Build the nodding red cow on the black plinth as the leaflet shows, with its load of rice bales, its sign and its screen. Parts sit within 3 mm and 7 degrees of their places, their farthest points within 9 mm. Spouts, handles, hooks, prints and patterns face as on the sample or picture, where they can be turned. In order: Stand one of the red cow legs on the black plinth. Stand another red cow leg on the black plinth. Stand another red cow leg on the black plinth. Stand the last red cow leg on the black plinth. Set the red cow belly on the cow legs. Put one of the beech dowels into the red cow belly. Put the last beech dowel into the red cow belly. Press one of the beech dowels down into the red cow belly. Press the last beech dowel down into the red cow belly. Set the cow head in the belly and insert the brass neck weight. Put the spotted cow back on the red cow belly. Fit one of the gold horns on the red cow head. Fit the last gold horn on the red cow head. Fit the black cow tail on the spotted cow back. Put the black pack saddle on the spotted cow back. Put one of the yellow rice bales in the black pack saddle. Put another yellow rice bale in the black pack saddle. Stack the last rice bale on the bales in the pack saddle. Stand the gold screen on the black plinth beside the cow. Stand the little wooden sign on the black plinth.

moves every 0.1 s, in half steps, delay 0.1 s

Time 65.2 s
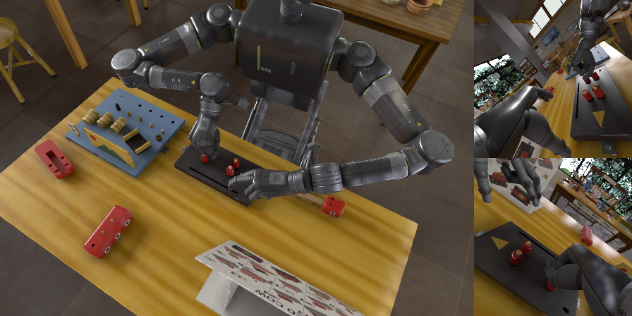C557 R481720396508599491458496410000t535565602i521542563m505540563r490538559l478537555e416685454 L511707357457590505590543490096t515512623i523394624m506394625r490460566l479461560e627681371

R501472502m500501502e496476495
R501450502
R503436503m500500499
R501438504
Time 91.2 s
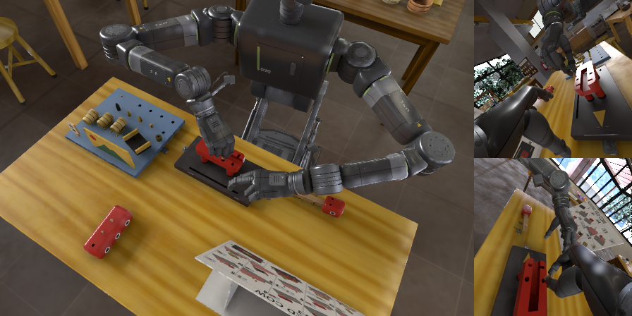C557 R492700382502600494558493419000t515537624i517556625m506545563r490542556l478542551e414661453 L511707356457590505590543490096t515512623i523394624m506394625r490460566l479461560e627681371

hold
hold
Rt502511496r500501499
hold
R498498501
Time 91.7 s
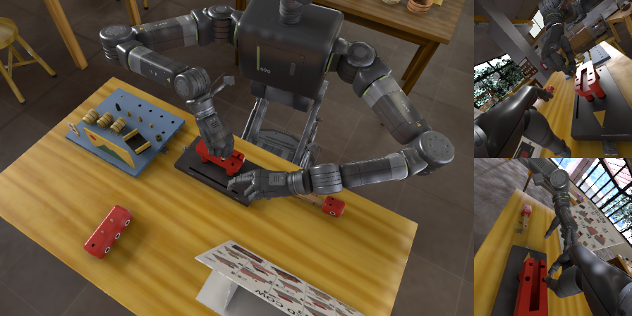C557 R492700382503600493558493419000t515537623i517556625m506545563r490543556l478542551e414661453 L511707356457590505590543490096t515512623i523394624m506394625r490460566l479461560e627681371

R497498503
hold
hold
hold
R501504502500502500500
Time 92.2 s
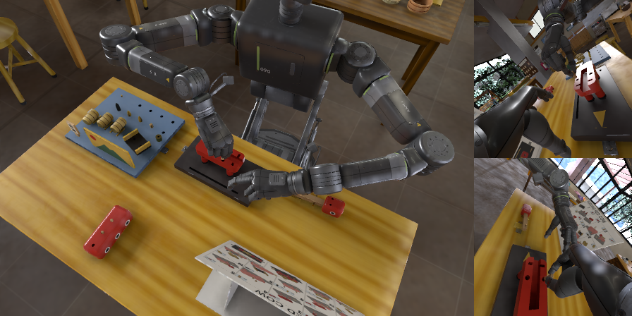C557 R491700382503600493558493419000t516537623i517556625m506545563r490543556l478542551e414661453 L511707356457590505590543490096t515512623i523394624m506394625r490460566l479461560e627681371

R501508502
R501508502
R501504502
R501504502
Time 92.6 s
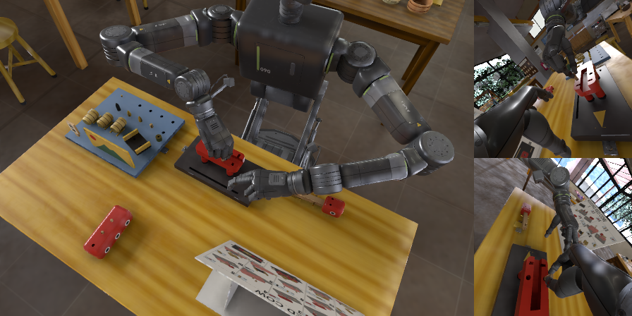C557 R491701382503600493557493418000t516537623i517556625m506545563r490543556l478542551e414662453 L511707356457590505590543490096t515512623i523394624m506394625r490460566l479461560e627681371

R500504503
R500504503
hold
hold
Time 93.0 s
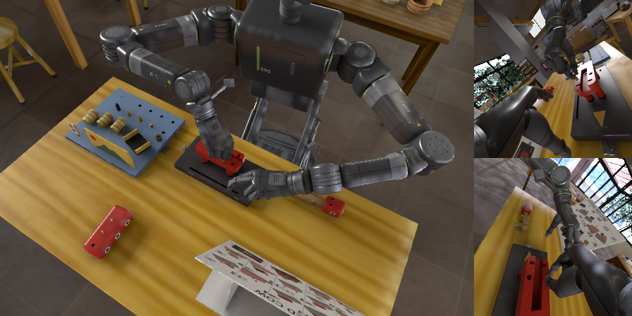C557 R491702382503600493557493418000t516537623i517556625m506545563r490543556l478542551e414662453 L511707356457590505590543490096t515512623i523394624m506394625r490460566l479461560e627681371

R498502501502500499500
R498504501502500496500
R498502501502500496500
hold
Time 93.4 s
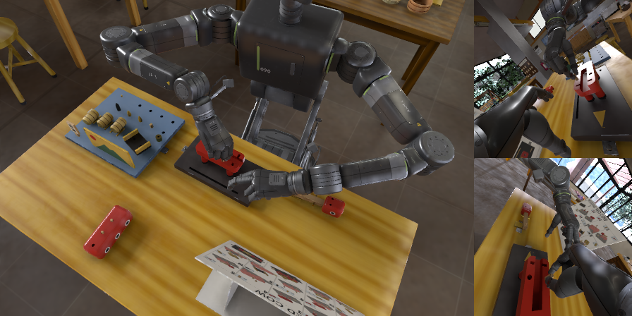C557 R491702382504600494557493418000t516537623i517556625m506545563r490543556l478542551e414663453 L511707356457590505590543490096t515512623i523394624m506394625r490460566l479461560e627681371

Rt503510497
hold
hold
R501504502
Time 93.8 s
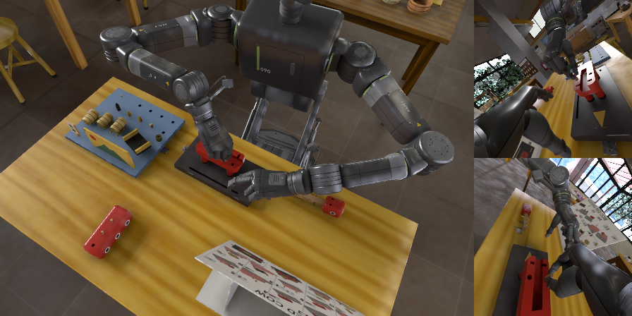C557 R491702382505600494557493418000t516537623i517556625m506545563r490543556l478542551e414663453 L511707356457590505590543490096t515512623i523394624m506394625r490460566l479461560e627681371

R501508502
R500510503
R500512503
R500512503
